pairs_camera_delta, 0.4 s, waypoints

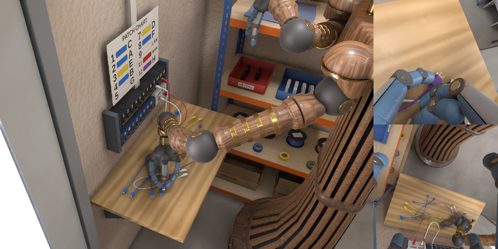R 349 -378 1455, 8 87 49, -71 40 -58, 195, tips 0 -110 179, 109 0 179, 0 109 179, -109 0 179. L -99 265 1515, -4 100 7, 3 7 -100, 0, tips 0 -21 146, 15 -2 179, 0 24 105, -16 -3 179. Base. Camera 1254, 5 -75 -66

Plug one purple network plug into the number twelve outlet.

R: position x=+0 y=+0 z=+0 thumb thumb_x=+0 thumb_y=+0 thumb_z=+0 index index_x=+0 index_y=+0 index_z=+0 middle middle_x=+0 middle_y=+0 middle_z=+0 ring ring_x=+0 ring_y=+0 ring_z=+0 | L: position x=-12 y=+14 z=+2 rotation rx=+1.5 ry=-2.2 rz=-1.3 thumb thumb_x=+0 thumb_y=-5 thumb_z=-6 index index_x=-3 index_y=+0 index_z=-2 middle middle_x=+0 middle_y=+1 middle_z=+6 ring ring_x=+2 ring_y=+0 ring_z=-1 | base forward=+0 left=+0 turn_left=+0.0
